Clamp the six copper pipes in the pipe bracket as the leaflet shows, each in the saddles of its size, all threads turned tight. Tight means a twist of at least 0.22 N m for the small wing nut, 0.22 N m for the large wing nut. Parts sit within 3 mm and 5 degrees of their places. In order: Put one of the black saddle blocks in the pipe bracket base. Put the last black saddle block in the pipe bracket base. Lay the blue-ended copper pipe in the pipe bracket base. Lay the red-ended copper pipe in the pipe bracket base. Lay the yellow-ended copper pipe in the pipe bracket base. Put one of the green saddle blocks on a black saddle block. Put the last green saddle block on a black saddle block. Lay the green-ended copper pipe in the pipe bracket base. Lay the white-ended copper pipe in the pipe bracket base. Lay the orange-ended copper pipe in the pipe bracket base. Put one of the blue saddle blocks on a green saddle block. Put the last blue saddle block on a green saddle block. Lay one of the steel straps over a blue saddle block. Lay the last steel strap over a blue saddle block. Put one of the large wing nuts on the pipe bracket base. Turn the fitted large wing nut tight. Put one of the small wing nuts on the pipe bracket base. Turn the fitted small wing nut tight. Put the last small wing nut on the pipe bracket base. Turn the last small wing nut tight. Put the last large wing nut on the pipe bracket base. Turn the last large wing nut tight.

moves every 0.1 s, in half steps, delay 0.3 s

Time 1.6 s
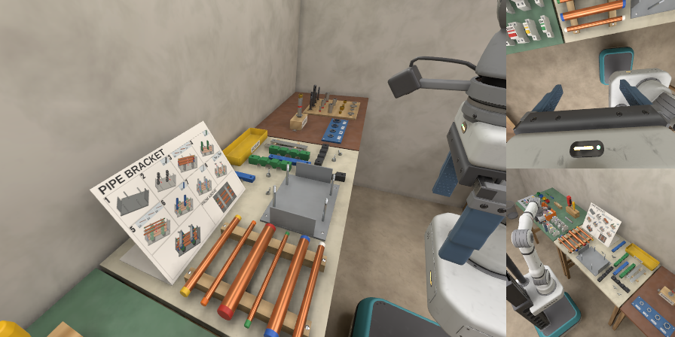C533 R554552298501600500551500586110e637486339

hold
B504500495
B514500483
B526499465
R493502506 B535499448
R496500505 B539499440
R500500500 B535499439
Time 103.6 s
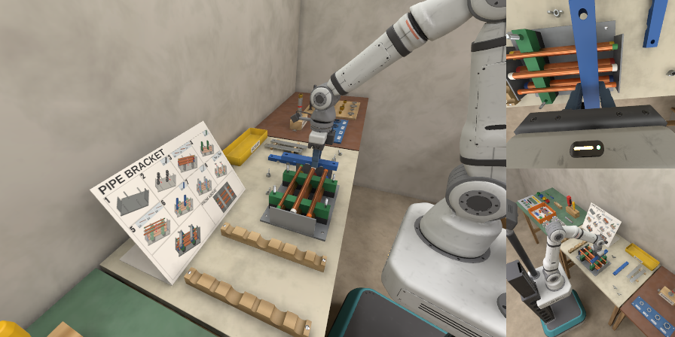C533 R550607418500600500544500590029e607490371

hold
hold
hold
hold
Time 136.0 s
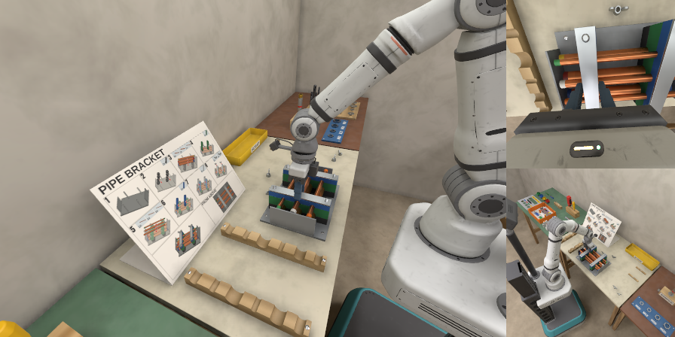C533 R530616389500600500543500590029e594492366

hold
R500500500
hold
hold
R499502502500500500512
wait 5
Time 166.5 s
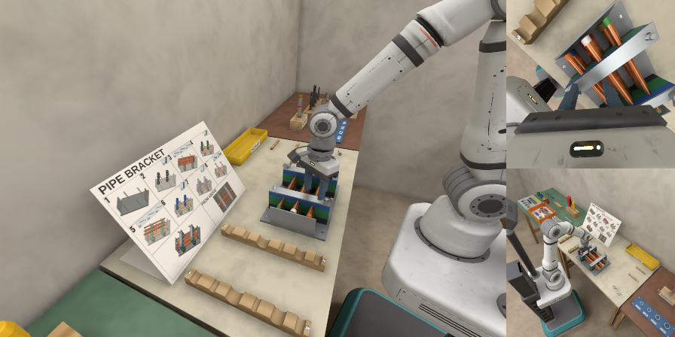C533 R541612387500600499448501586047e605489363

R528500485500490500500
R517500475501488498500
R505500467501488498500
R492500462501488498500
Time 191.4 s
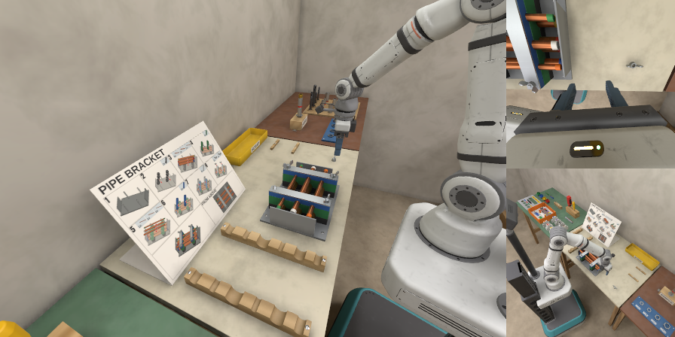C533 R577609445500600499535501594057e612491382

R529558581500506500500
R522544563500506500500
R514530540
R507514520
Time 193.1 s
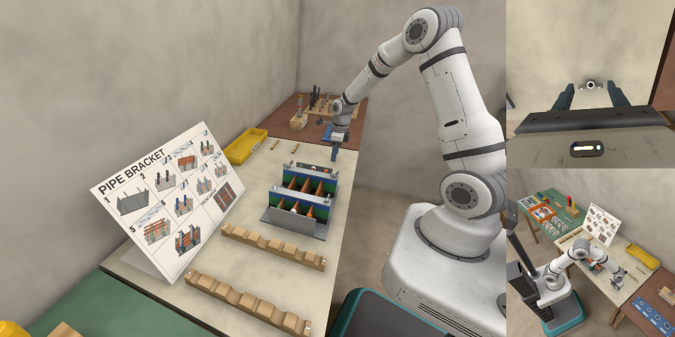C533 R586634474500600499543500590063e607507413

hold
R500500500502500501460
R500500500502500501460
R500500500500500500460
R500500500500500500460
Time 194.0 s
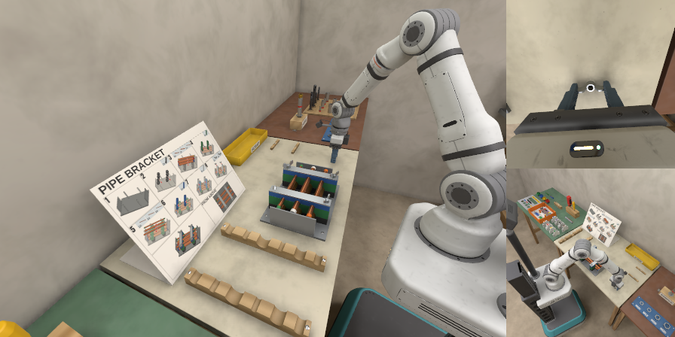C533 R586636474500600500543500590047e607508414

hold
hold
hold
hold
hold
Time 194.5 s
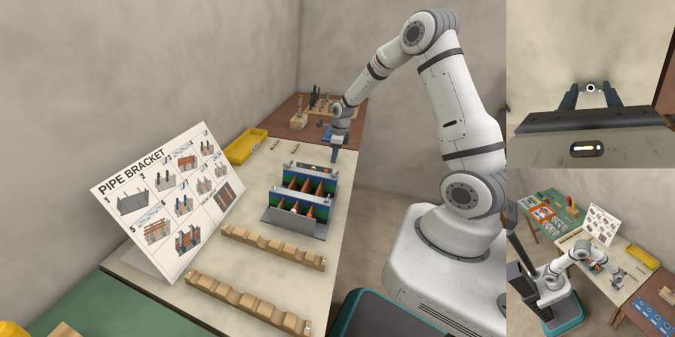C533 R586636474500600500543500590047e607508414

R500480500
R497458497
R488432487
R476418475
R461414458
R447420444
R437434433
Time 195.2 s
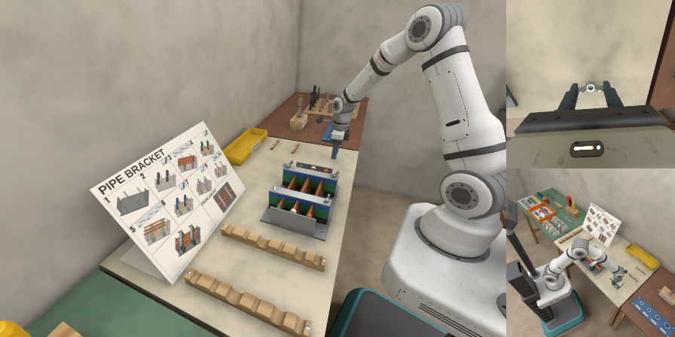C533 R585629473500600500543500590047e608505410

R430448428
R425466424
R420480420
R419492419
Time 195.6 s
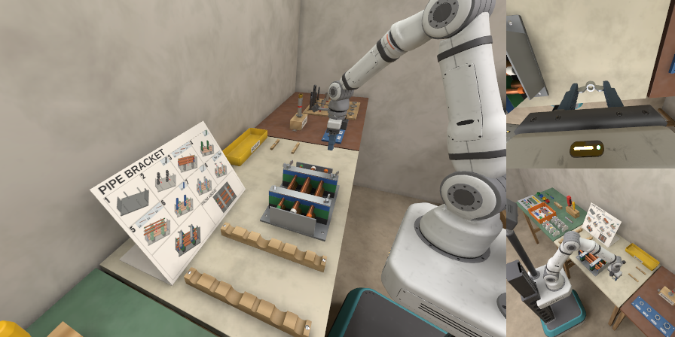C533 R576613463500600501543499590047e608497396

R419498417
R421500418
R419500417
R419500419
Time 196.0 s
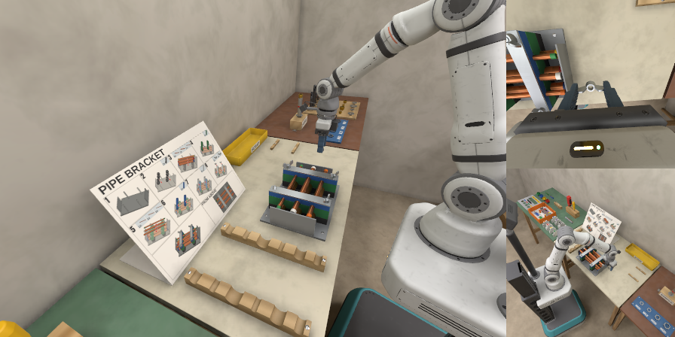C533 R560608447500600501543499590047e604494386

R419500419
R419500419
R419500417497500501500
R419500417
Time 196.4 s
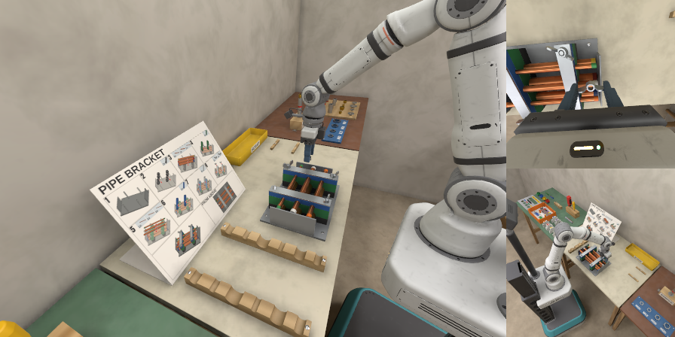C533 R544608431501600501543499590047e599493380

R420500420
R423498423
R431500431
R447498446
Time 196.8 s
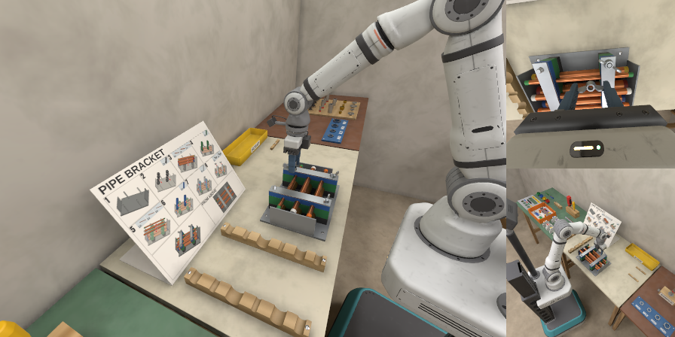C533 R528608415501600500543500590047e593495375

R466500462
R480498479
R491500490
hold
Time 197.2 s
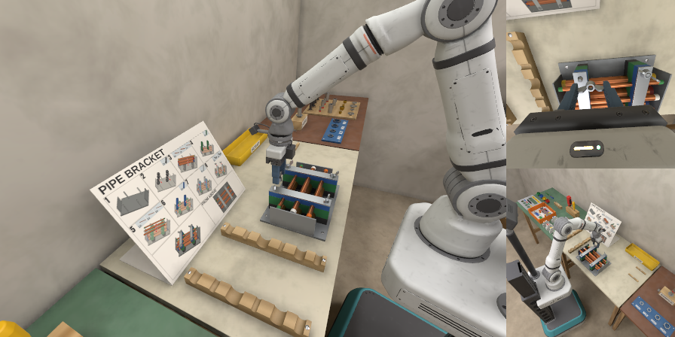C533 R516608402501600500543500590047e586497372

R498500499
hold
hold
hold
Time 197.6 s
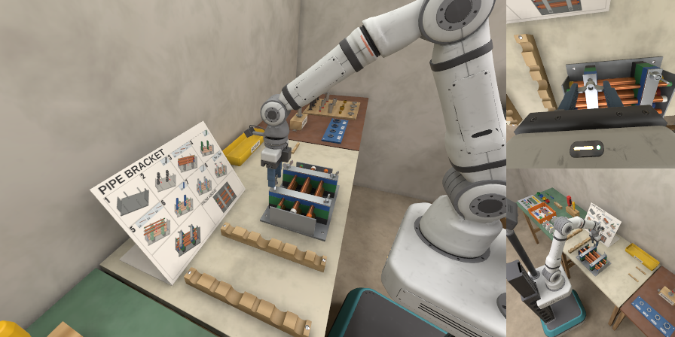C533 R512608398500600500543500590047e584497371

R500506500
R500514500
R500518500501502498500
R500514500
R500510500500500500500
R500508500
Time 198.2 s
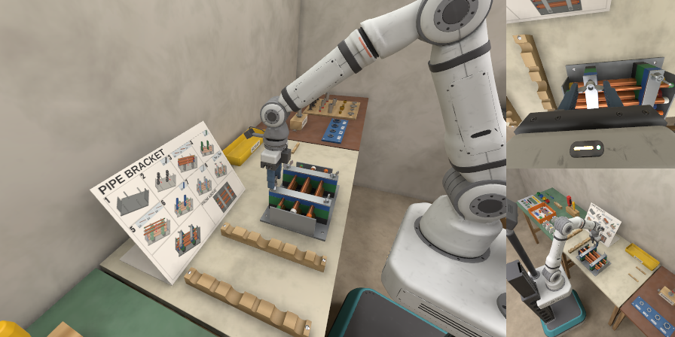C533 R512610398500600500543500590047e583498371

hold
hold
hold
R500500500500500500510
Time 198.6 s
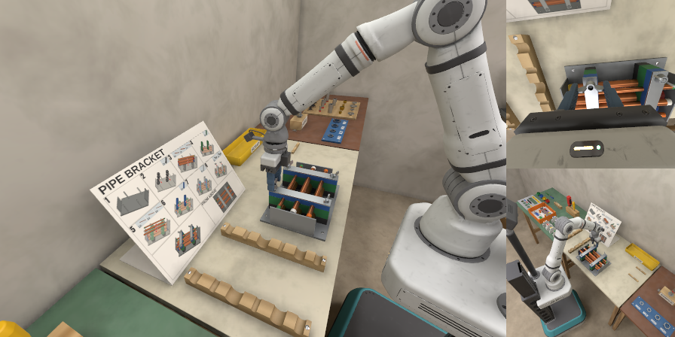C533 R512612398501600500544500590047e582498371

R500500500500500500509
hold
hold
hold
hold
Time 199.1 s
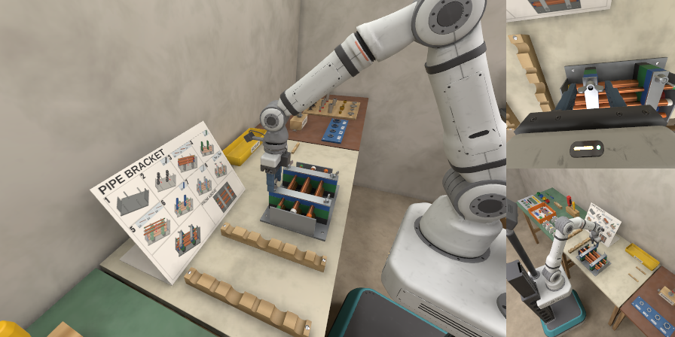C533 R512612398501600500544500590057e582498371

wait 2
R514496493
R527494492501500503500
R531492504
R522492524
R492496529500496500500
R469500524501492498500
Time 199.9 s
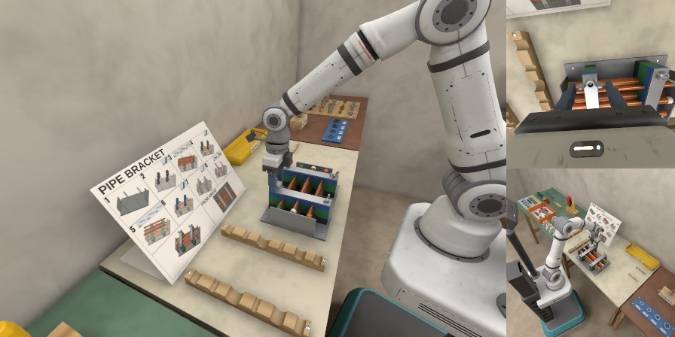C533 R514612397500600500544500590056e584497371

R460500525501490498500
R463500532500490500500
R482500538499492502500
R498500536500492500500
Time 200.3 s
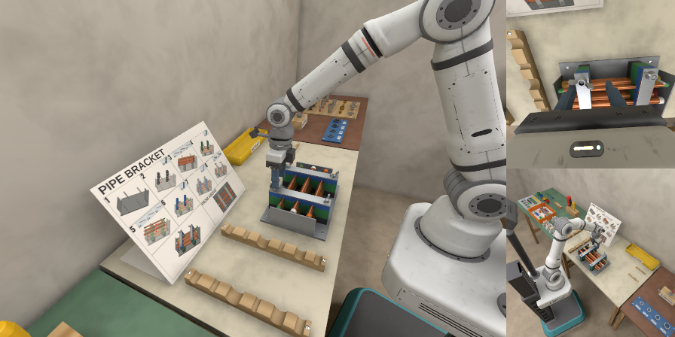C533 R514611401500600500541500591056e584497372

R516500530502490501500
R530500523502490501500
R540500508500490500500
R542500491500490500500
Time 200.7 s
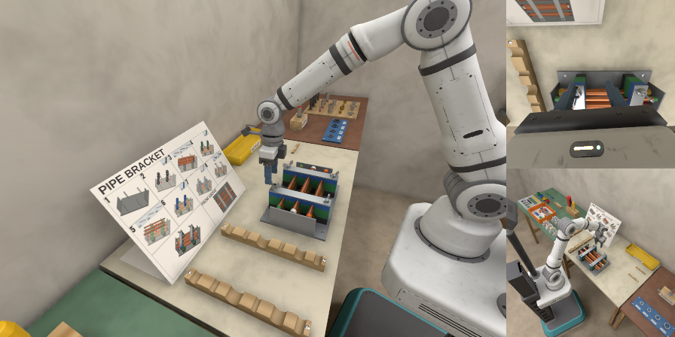C533 R510611408500600500535500594057e581500376

R536500480500488500500
R527500470500490500500
R510500465501490498500
R490500466501490498500
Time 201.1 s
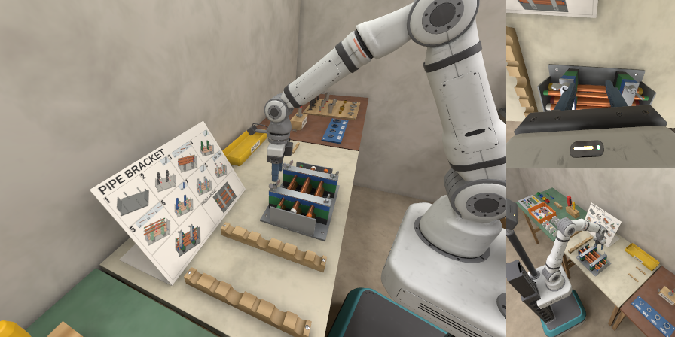C533 R516611410500600500529500596056e585498376

R475500472500490500500
R463500480500490500500
R453500494500488500500
R451500508500488500500
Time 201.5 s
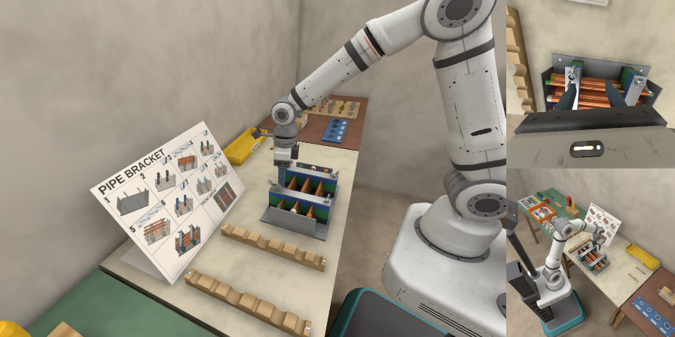C533 R519611405500600500523500597055e587496373

R457500521499490502500
R470500531499492502500
R490500535500492500500
R507500535500490500500
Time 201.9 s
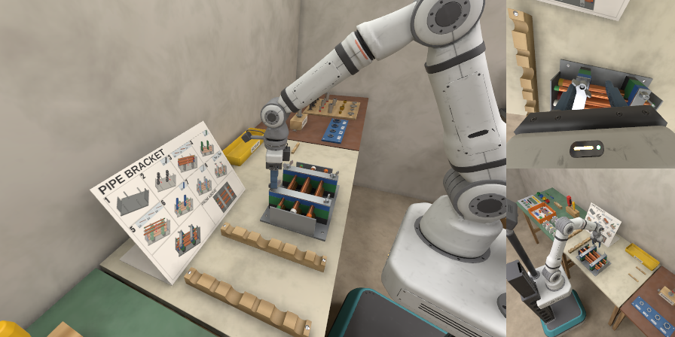C533 R511611402500600501514499599056e582499373

R523500529500490500500
R535500519500490500500
R542500504502490501500
R542500491500490500500
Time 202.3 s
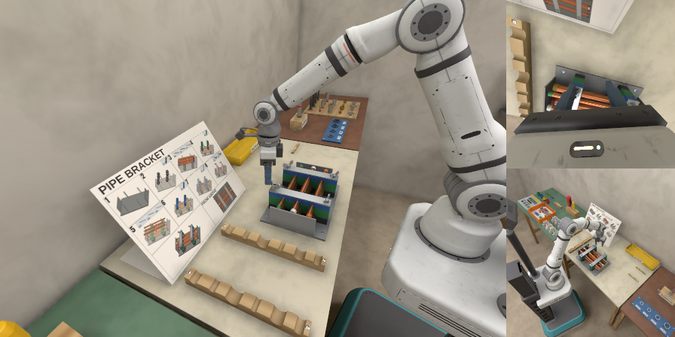C533 R508611408500600500508500600057e579501376

R534500479500490500500
R521500470500488500500
R501500466501488498500
R486500466501490498500
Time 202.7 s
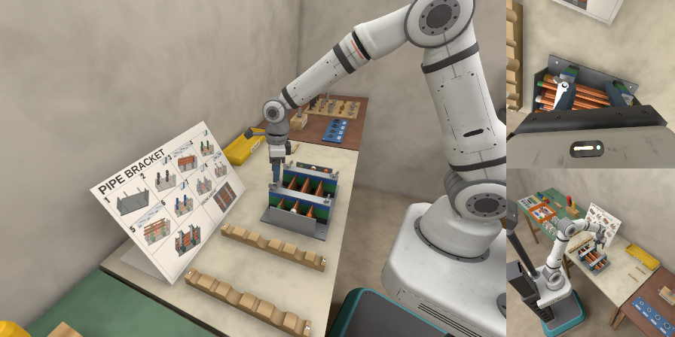C533 R515611410500600500501500600056e583499376

R468500472500490500500
R456500480500490500500
R452500496498490499500
R453500509500490500500
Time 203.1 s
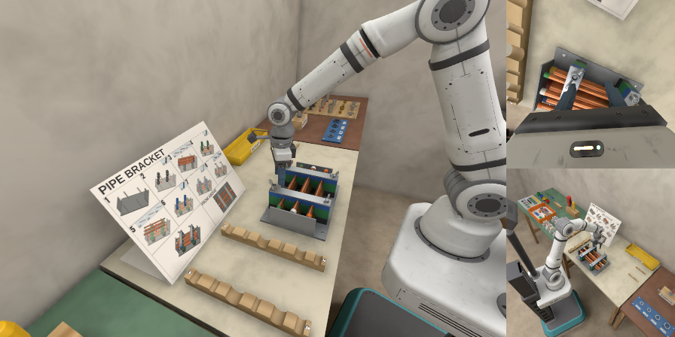C533 R516611404500600500494500600055e585497373

R465500522499490502500
R479500530499490502500
R497500533499490502500
R512500535502490501500
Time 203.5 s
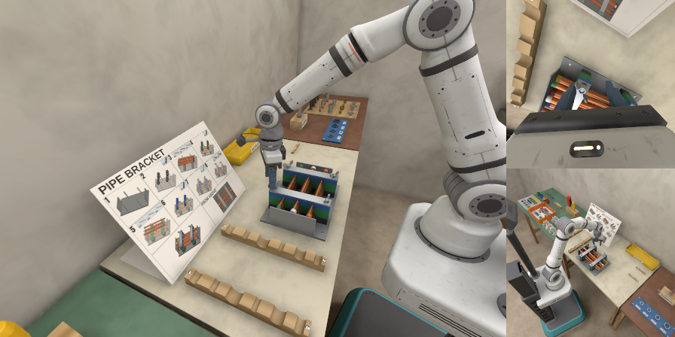C533 R508611403501600500487500599056e579500374

R530500527502490501500
R538500518500490500500
R542500504500490500500
R541500491501490498500
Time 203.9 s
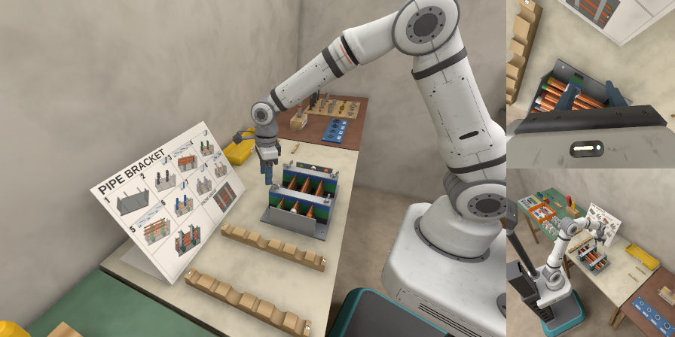C533 R506612408500600500480500598056e578502377

R528500475501490498500
R512500466500490500500
R494500463500490500500
R480500464500490500500
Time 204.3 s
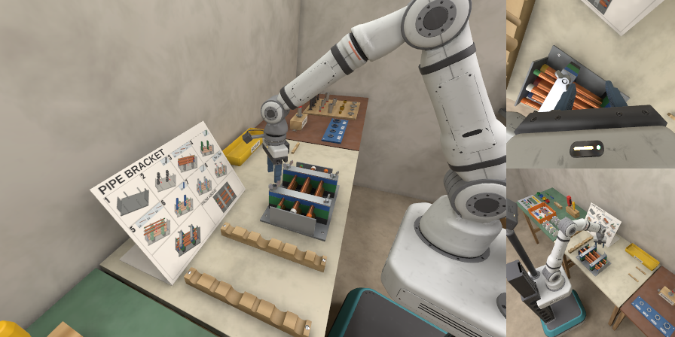C533 R513612410500600500474500596056e582499376

R465500470500490500500
R456500480498490499500
R452500496498490499500
R457500510500490500500
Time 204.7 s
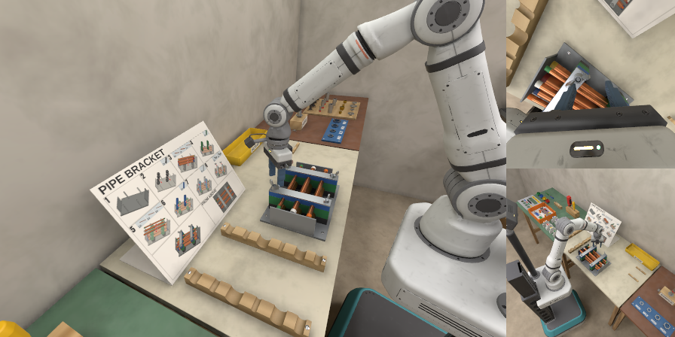C533 R513612403500600501467499594055e583498373

R470500525500490500500
R486500533499490502500
R505500536499490502500
R520500536502490501500
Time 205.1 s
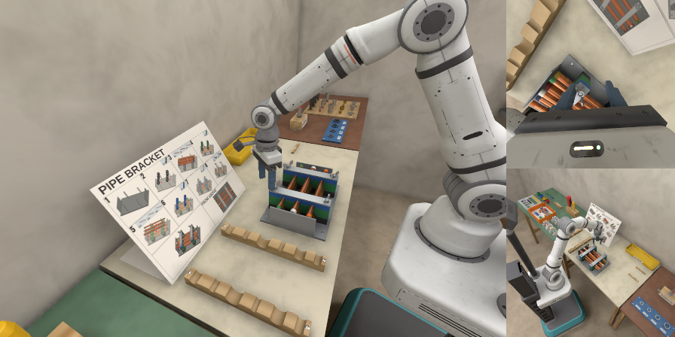C533 R505612402501600500460500592056e577502374

R532500526502490501500
R539500516502490501500
R539500499500490500500
R534500486500490500500
